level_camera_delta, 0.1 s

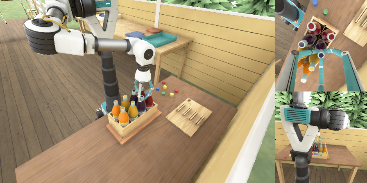R 33 522 538, 0 100 0, 67 0 -74, 18, tips 0 -16 198, 13 7 199, -13 7 198. Base. Camera 721, 1 66 76, 100 -2 0

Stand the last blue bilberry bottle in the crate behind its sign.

R500501500500500500485t500515495i480487491m520489491 B500500500
